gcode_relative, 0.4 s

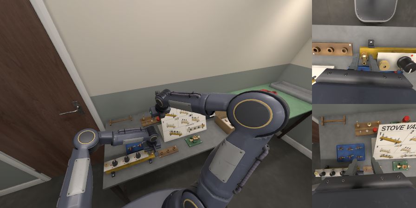R 497 -201 312, 39 1 -92, 1 -100 0, 42. L 407 -130 63, 0 0 -100, 8 100 0, 28. Base. Head -20 39. Camera 54 -31 798, 73 -27 -63, -34 -94 0

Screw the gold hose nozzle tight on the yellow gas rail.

T2 G91 G1 X-0.4 Y1.0 Z-0.1 A-0.1 B0.0 C49.9 S27.6
